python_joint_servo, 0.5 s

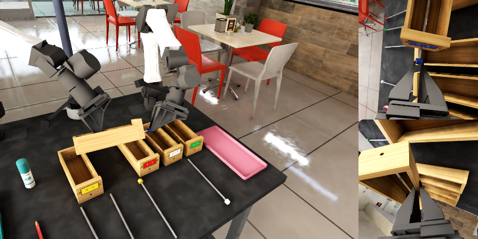R joints 56 1 113 24 100 -44, 336 5 947, 51 45 -73, -83 3 -56, 6. L joints 3 -12 130 29 61 90, 375 164 955, 46 -51 -73, -83 4 -55, 12. Camera 922 -90 1402, -70 45 -56, 49 87 9
right.servo_j([0.980, 0.019, 1.969, 0.423, 1.744, -0.771])
right.gripper.move(0.006)
left.servo_j([0.045, -0.209, 2.262, 0.505, 1.061, 1.572])
left.gripper.move(0.012)

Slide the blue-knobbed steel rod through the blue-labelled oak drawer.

right.servo_j([0.980, 0.019, 1.969, 0.426, 1.749, -0.771])
right.gripper.move(0.000)
left.servo_j([0.075, -0.209, 2.263, 0.494, 1.085, 1.601])
left.gripper.move(0.008)
